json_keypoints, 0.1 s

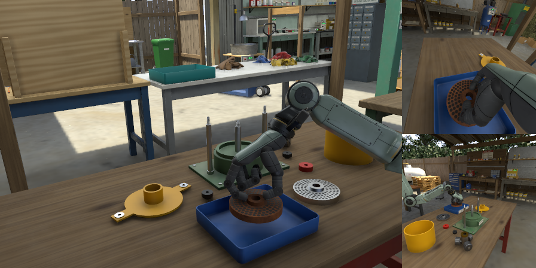R 548 271 68, -27 31 -91, 87 48 -10, 19, tips 22 30 130, 23 82 131, 9 54 76, -13 51 67. Camera 217 865 459, 60 -74 -32, -79 -62 -4
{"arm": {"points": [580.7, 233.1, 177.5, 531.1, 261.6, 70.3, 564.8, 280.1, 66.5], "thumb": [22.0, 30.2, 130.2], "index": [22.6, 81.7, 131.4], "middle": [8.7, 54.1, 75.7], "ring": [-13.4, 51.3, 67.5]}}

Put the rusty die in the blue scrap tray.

{"arm": {"points": [580.7, 232.2, 163.4, 537.8, 264.3, 55.4, 558.5, 275.6, 53.1], "thumb": [24.3, 52.3, 119.2], "index": [26.8, 59.2, 119.2], "middle": [8.7, 53.7, 75.9], "ring": [-13.4, 51.4, 67.4]}}
